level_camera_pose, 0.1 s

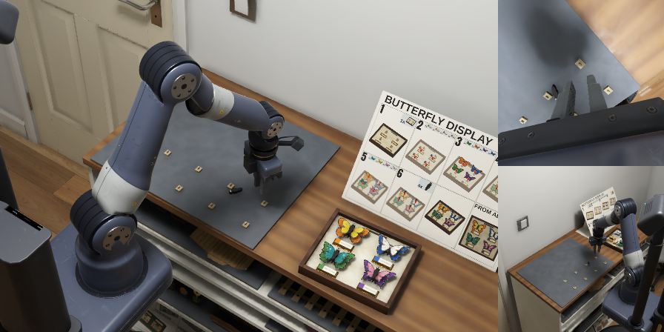R 73 1358 1237, 1 100 0, 46 0 -89, 21. Base. Camera 1443, 2 72 69, 100 -3 0
R518840559501600500546500411021 B500500500

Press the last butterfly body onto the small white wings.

R511842567501600501536501407021
